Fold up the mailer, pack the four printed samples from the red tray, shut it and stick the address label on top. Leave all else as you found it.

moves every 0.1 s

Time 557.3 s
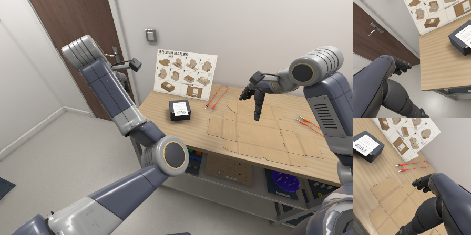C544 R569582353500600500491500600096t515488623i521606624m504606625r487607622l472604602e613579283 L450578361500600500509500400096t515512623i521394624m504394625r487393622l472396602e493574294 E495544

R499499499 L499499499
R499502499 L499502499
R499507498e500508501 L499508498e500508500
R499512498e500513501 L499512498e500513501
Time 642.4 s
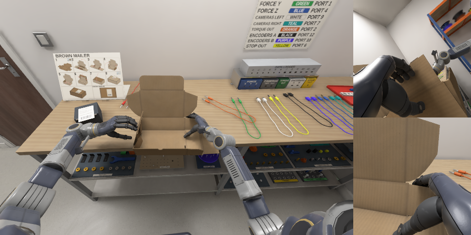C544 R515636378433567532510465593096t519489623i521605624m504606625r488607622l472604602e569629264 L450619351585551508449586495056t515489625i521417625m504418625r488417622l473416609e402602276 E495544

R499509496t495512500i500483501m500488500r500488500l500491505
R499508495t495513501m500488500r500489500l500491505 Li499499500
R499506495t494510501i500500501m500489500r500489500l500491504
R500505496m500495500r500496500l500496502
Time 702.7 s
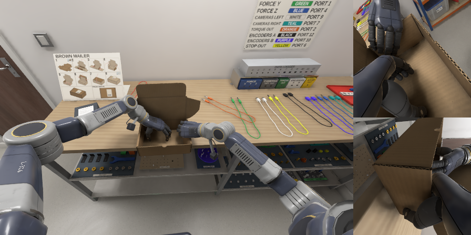C544 R513635368495569572400500493018t518533623i521568625m504565625r488562621l472564610e593611280 L477640359502600491400501493073t514498624i521411625m504409624r487410622l472408608e412570302 E495544

R502497502t500526489i499481494m500491497l501498500
R502497502
Rt500528488i498479493m501490496
R502497502t500529487r500498500l500499500
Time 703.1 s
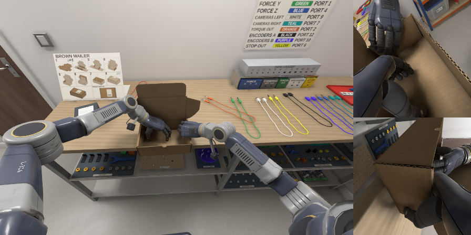C544 R514635368495569572400500493012t518536623i521563625m504562624r488561622l473562610e593611280 L477640359502600491400501493073t514498624i521411625m504409624r487410622l472408608e412570302 E495544

R501496502501501500500t500529487i499481494m500490497r500497500l500499500
hold
Rt500526487i500486495m500491497r500494498l500498500
R498498500t499524489i499488496m501492497l500497500
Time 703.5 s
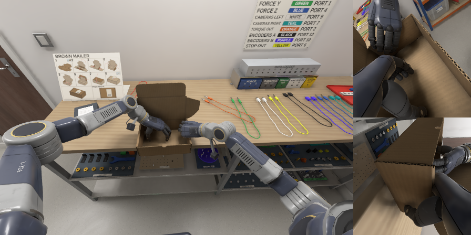C544 R514635368496569572400500494004t518539622i521558624m504558624r487559622l473560610e593611279 L477640359502600491400501493073t515498624i521411625m504410624r487410622l472408608e411570302 E495544

R498501500t498520492i499491497m501494498
R499505500t498517493i500493497m500495498r501497499e501500500
R499508500t498516494i500494498m500496499
R499511501t498514495i500495499 L497511496498501501500
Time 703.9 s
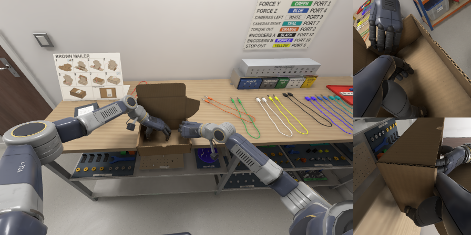C544 R514636369495568573400500494004t516539623i521558624m504558624r488559622l472559610e593611280 L477640360502600491400501493073t514498624i521411625m504410624r487410622l472408608e411570303 E495544

R499514501t498513495m500497499r500497499
R499516501t501514495i500495498m500498499r500498499l500499499 L498511497
Rt502513495
hold
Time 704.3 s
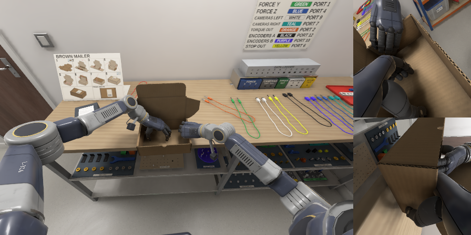C544 R514637369496569572400499495005t514538623i520558624m504558624r488559621l472559609e593612280 L477640360502600491400501493072t514498624i521411625m503409624r487410622l472408608e412570304 E495544

Ri500496499
R500514501t503512496
hold
Rt503509497i500497499m500499500r500499500
Rt502506498i500499499
